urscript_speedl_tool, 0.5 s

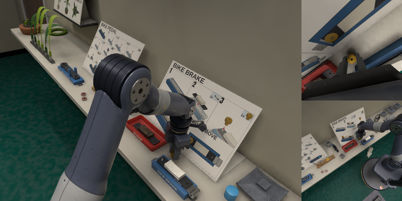R 134 677 621, 0 100 -1, 33 -1 -94, 27. Base. Camera 702, 4 57 82, 100 -6 0

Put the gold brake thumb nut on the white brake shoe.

speedl(in_tool([0.000, -0.001, -0.055, 0.01, 0.01, -0.05]), a=5)
rq_move(218)
set_base([0.000, 0.000, 0.000])
